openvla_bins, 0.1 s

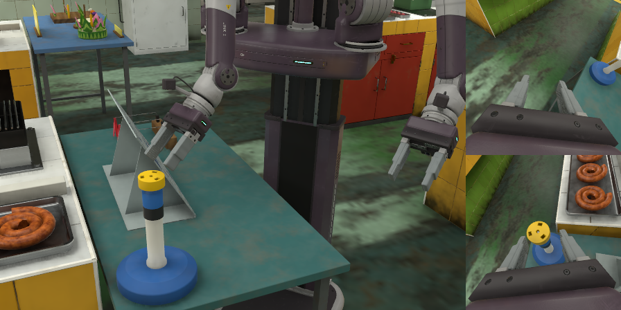R -152 6 1109, -56 81 -19, -65 -28 71, 64. L 343 44 1007, -50 83 -26, -77 -28 57, 56. Base. Camera 766, 1 -91 -42

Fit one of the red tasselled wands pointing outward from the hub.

119 119 143 131 144 126 136 128 128 128 128 128 128 151 128 128 128
